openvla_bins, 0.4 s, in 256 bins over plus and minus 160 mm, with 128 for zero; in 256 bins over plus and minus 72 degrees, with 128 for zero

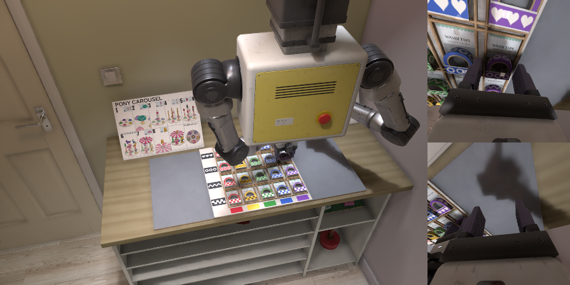R 500 -63 1594, 4 73 68, 99 5 -11, 60. L 328 55 1591, 5 73 68, 98 -16 10, 60. Base. Camera 1183, -5 -73 -68

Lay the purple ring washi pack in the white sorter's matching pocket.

128 128 128 128 128 128 163 98 106 85 128 128 128 164 128 128 128
